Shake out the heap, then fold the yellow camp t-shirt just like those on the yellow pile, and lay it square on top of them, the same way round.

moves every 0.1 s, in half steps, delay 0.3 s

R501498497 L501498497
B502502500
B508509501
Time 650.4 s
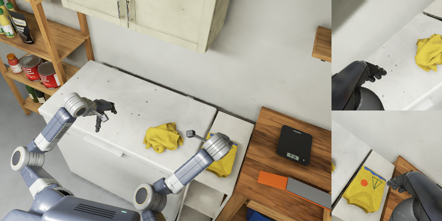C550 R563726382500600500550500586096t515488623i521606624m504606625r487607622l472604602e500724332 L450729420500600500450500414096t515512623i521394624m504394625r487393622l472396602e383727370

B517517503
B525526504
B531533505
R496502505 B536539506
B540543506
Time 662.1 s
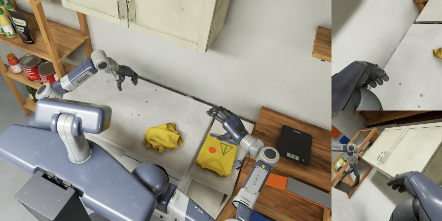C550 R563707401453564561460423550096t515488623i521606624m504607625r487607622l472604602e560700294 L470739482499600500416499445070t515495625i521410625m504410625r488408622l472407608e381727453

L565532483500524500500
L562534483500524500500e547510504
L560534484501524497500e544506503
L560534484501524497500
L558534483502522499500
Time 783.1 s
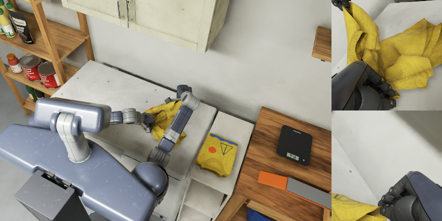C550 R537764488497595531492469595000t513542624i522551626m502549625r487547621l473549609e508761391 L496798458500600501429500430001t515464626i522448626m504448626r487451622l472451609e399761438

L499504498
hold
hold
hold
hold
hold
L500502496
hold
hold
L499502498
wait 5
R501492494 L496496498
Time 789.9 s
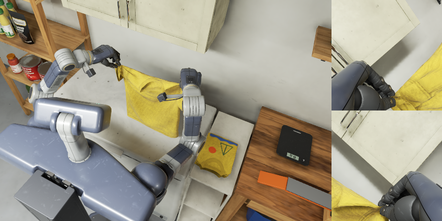C550 R531681434502582557503443582000t513542624i522551626m502549625r487547621l473549609e543728394 L460693472541585534435553445000t515463626i521448626m505448625r487453622l472451609e373724450

hold
hold
hold
hold
hold
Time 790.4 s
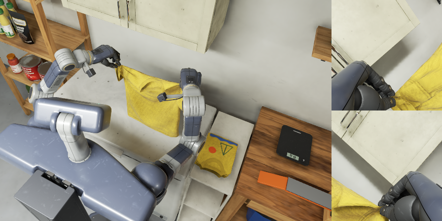C550 R531681434502582557503443582000t513542624i522551626m502549625r487547621l473549609e543728394 L460693472541585534435553445000t515463626i521448626m505448625r487453622l472451609e373724450

hold
R501560497e525566454 L499562498
R501604497e550606406 L499604498
R500524496500500500500e574514419 L502522496
R499430494e588406441 L501428494
R499482494e561460436 L499482494
R500568496e516560438 L500568496
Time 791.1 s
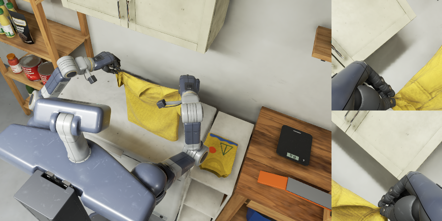C550 R531693434502582557503443582000t513542624i522551626m502549625r487547621l473549609e548740384 L459705472541585534436553445000t515463626i521448626m505448625r487453622l472451609e372735446

R500516500e506518482 L500516500
R500430500 L498430501
R498484497 L498484497
R497568495 L499568494
R498516497 L500516496
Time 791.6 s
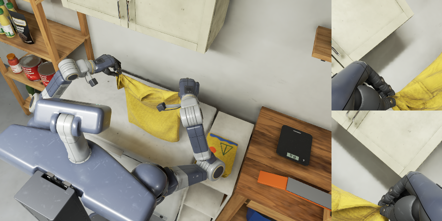C550 R531691434502582557503443582000t513542624i522551626m502549625r487547621l473549609e560734371 L460703472541585534436553445000t515463626i521448626m505448625r487453622l472451609e372734447

R501420497 L501418497e508424528
R498420497 L500420496
R497470495 L499470494
hold
hold
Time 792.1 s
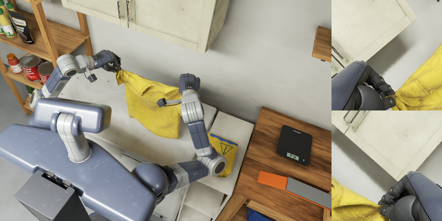C550 R531685434502582557503443582000t513542624i522551626m502549625r487547621l473549609e561728373 L460697472541585534435553445000t515463626i521448626m505448625r487453622l472451609e373728449

hold
hold
hold
hold
hold
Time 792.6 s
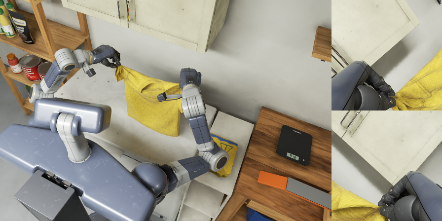C550 R531681434502582557503443582000t513542624i522551626m502549625r487547621l473549609e561724374 L460693472541585534435553445000t515463626i521448626m505448625r487453622l472451609e374724450

hold
hold
hold
hold
hold
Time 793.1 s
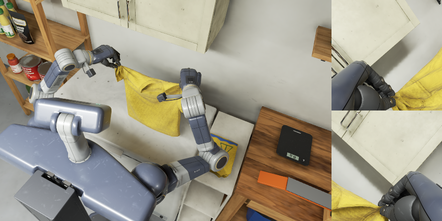C550 R531681434502582557503443582000t513542624i522551626m502549625r487547621l473549609e561724374 L460693472541585534435553445000t515463626i521448626m505448625r487453622l472451609e373724450

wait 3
B499500500
B491500500
B477500500
B462500500
B450500500
B444500500
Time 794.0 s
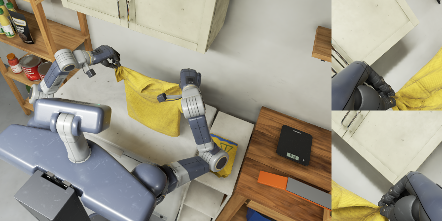C550 R530682433502582557503443582000t513542624i522551626m502549625r487547621l473549609e561724373 L459694471541585533435552445000t515463626i521448626m505448625r487453622l472451609e373724449

B443500501
B447500501
B455500500
B467500500
B482500500
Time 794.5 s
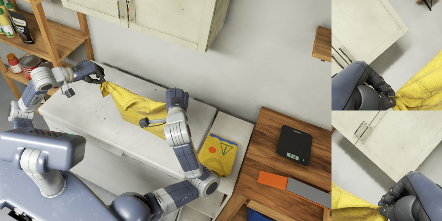C550 R516681405502582558502442582000t513542624i522551626m502549625r487547621l473549609e549724349 L445692443541585534436553445000t515463626i521448626m505448625r487453622l472451609e360724425

hold
R504502507
hold
hold
hold
